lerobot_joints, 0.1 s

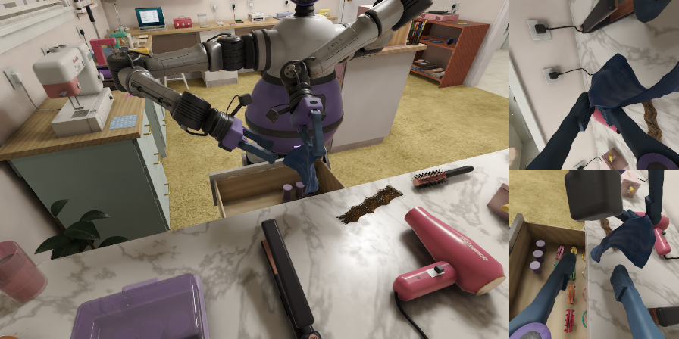R joints 90 77 -95 112 137 -50 -69, 451 -237 337, 16 82 -55, 99 -15 7, 50. L joints 119 -17 -116 86 62 -72 -147, 530 -145 366, 85 -2 -53, -53 -15 -84, 2. Torso joints 133. Camera 971 -383 694, -78 16 -61, 23 97 -3
{"right_j1.pos": 89.6, "right_j2.pos": 76.6, "right_j3.pos": -94.7, "right_j4.pos": 112.0, "right_j5.pos": 136.8, "right_j6.pos": -49.6, "right_j7.pos": -68.9, "right_grip.pos": 50, "left_j1.pos": 119.0, "left_j2.pos": -17.4, "left_j3.pos": -116.5, "left_j4.pos": 86.5, "left_j5.pos": 61.6, "left_j6.pos": -72.0, "left_j7.pos": -146.7, "left_grip.pos": 2, "t1.pos": 133.1}

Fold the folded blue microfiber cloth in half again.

{"right_j1.pos": 89.6, "right_j2.pos": 76.6, "right_j3.pos": -94.7, "right_j4.pos": 112.0, "right_j5.pos": 136.8, "right_j6.pos": -49.6, "right_j7.pos": -68.9, "right_grip.pos": 50, "left_j1.pos": 119.0, "left_j2.pos": -17.4, "left_j3.pos": -116.4, "left_j4.pos": 86.5, "left_j5.pos": 61.6, "left_j6.pos": -72.0, "left_j7.pos": -146.7, "left_grip.pos": 3, "t1.pos": 133.1}
